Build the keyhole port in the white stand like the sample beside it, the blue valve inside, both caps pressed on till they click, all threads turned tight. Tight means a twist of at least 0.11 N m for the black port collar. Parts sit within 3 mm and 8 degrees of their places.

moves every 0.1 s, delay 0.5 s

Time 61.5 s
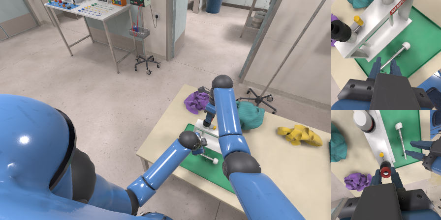C550 R557663374500600500439501420029e557613294 L548688347540586532518527405028e468654274

hold
hold
R500503499
R500507499
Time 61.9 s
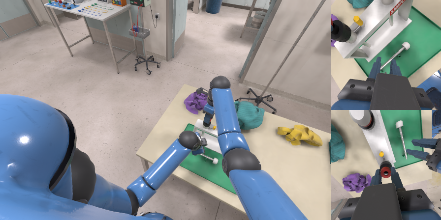C550 R557666374500600500439500420029e556613294 L548688347540586532518527405028e468654274

R500509499
R500509500
R500509500
R500510499
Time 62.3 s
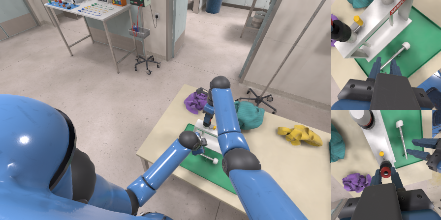C550 R557666374500600500439500420029e557613294 L548688347540586532518527405028e468654274

R500513499
R500516499
R500517499
R500515500
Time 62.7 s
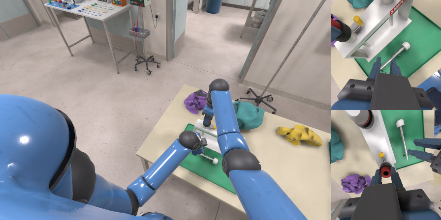C550 R557669375500600500439500420029e557613295 L548688347540586532518527405028e468654275

R500511499
R500505499
R500501499
R500497499
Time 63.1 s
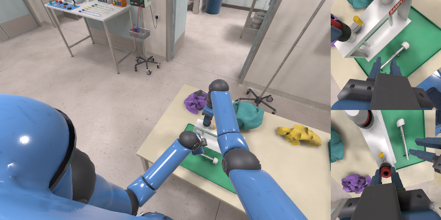C550 R557669376501600501439501420029e557613296 L549688348540585533518528406028e468654276

L500499500
R500497499
hold
hold
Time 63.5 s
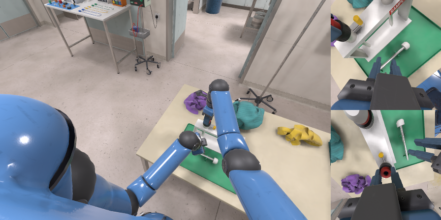C550 R557669374500600500439500420029e556613294 L548688347540586532518527405028e468654274

R500499500
hold
R500500500
R500502499
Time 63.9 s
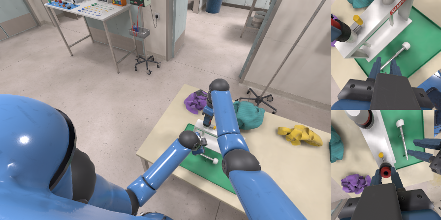C550 R557669374500600500439500420029e557614294 L548688347540586532518527405028e468654274

hold
hold
hold
R500500500500501500513
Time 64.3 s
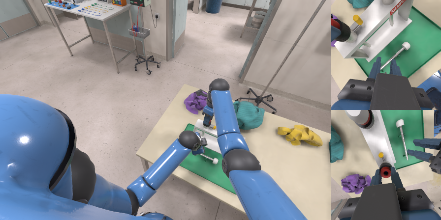C550 R557669374500600500439500420029e556613294 L548688347540586532518527405028e468654274

hold
hold
hold
hold
hold
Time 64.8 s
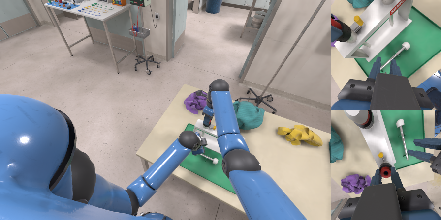C550 R557669374500600500439500421029e557613294 L548688347540586532518527405028e468654274

R500499499
hold
hold
R500500500
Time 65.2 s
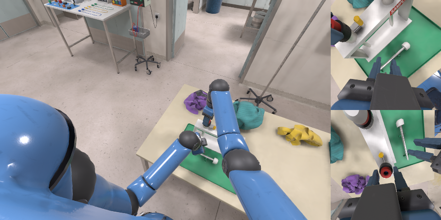C550 R557669374500600500439500421042e557613294 L548688347540586532518527405028e468654274

hold
R500495500 L503502499500501501526
R501487499 L507506497501504503500
R506481497503500500500 L506508497501505504500
R514479492507500500500 L501507498501506504500
R523479485510500500500 L499505498501506504500
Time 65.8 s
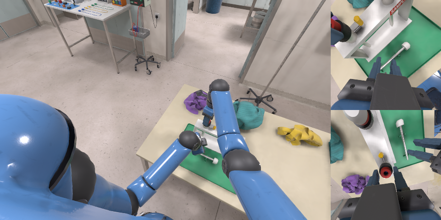C550 R557669374500600500439500421042e557613294 L548688347540586532518527405028e468654274

R531480479511499499500 L502502498501505504500
R538485475511500498500 L508500496501506505500
R541492473510500497500 L514501493501510507500
R541500473508500496500 L519501492501514508500
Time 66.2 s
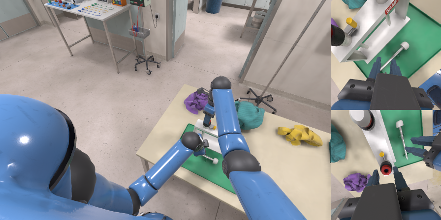C550 R559663373500600504439503421042e558618290 L550691346538587531511529405039e470653275

R541507473505501496500 L520502492501515509500
R539514474 L520503492500516509500
R536521474499500498500 L519503491498516510500
R533527475495500499500 L516504491497514510500
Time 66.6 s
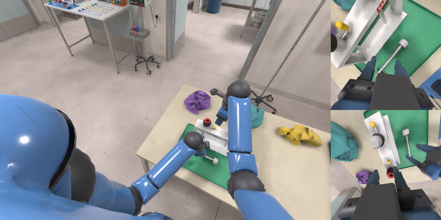C550 R573655364502598521439518423042e565632277 L552692345535589528499530405054e473653278

R531532476491500501500 L514505492496512510500
R528534477488500502500 L513506493494508510500
R525535478486500503500 L513507493493504510500
R520529482487500504500 L511509494493502510500
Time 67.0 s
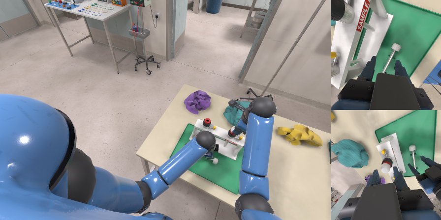C550 R593661351507596527440525424042e570640266 L562693341526594520469528409054e483650283

R515519486491501504500 L509512494493500511500
R509509491494500502500 L505514495494500509500
R503502496 L501513497497500505500
R500499499500500500500 L499509499499500502500
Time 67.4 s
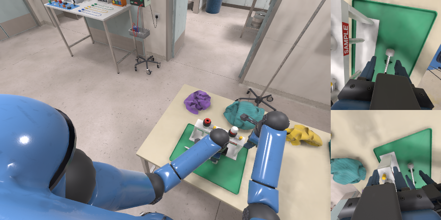C550 R604674342504599513440513421042e575640264 L568696338515598510455516412054e494645289

R499499499 L499504500
hold
hold
R500500500
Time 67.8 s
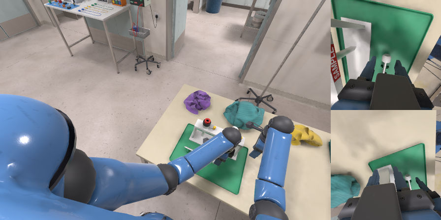C550 R610682336500600500439500421042e577638265 L571702336501600500453501412054e502640293

hold
hold
R499500500
hold
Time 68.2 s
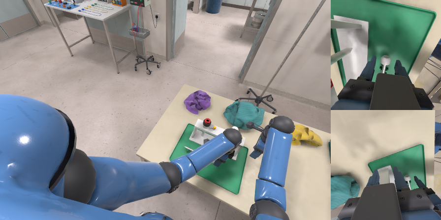C550 R610682336500600500439500421042e578638265 L571703336500600500453500412054e503639294

hold
R500500500
hold
L500501500
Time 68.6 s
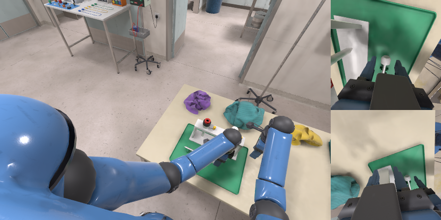C550 R610682336500600500439500421042e578638265 L571703336500600500453500412054e503639294

L499509499
L498516499500499500500
L499518500
R500500500 L500516500
L500510500
hold
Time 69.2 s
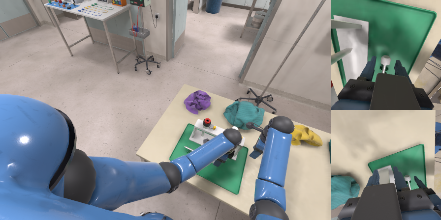C550 R610682336500600500439500421042e578638265 L571704336500600500453500412054e503639294

hold
hold
L500499500500500500460
L500500500500500500460
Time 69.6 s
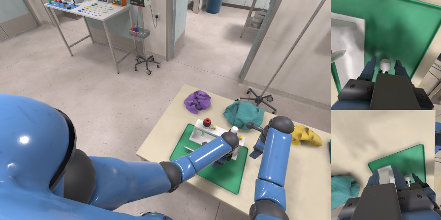C550 R610682336500600500439500421042e578638265 L570712336500600500454500411054e504639294

L500500500500500500460
hold
L500499500500500500460
L500499499500500500464
hold
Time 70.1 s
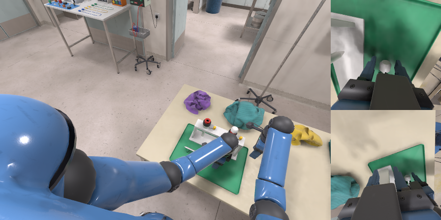C550 R610682336500600500439500421042e578638265 L570712336500600500453500411054e504639294

hold
L499494500
L499483500
L501473500499500497500
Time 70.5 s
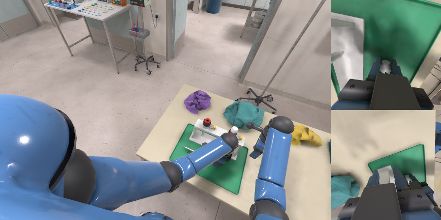C550 R610682336500600500439500421042e578638265 L571712336500600500453500411030e504639294

L502468498498499492500
L502464497497499487500
L503460498496499484500
L503458500495498483500
L502459502494498483500
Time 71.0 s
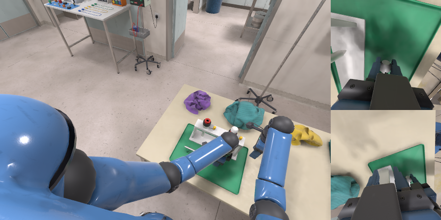C550 R610682336500600500439500421042e578638265 L570707336501600500453500411030e502640293

L501460504494499483500
L500461506494499483500
L499462508494499483500
L499462509494499483500
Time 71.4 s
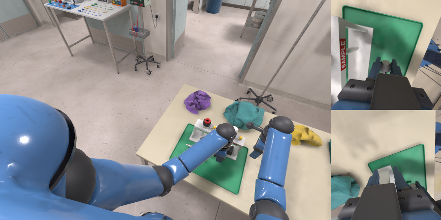C550 R610682336500600500439500421042e578638265 L572690335522597495456506410030e494645292

L498462510493499483500
L497462512493499483500
L496462514493499483500
L496463515492499484500
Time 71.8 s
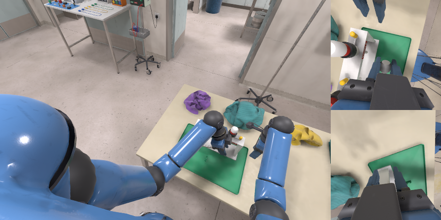C550 R610682336500600500439500421042e578638265 L572672337547587488460509409030e488646293

L495463516492499484500
L494463518492500484500
L493464519492500483500
L493464521492499483500
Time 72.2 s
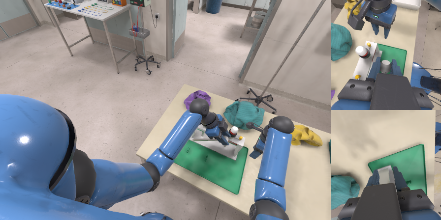C550 R610682336500600500439500421042e578638265 L571655342568570481464510407030e484646297

L492463523492499484500
L490463525492500484500
L489464527492500484500
L488466530492499484500
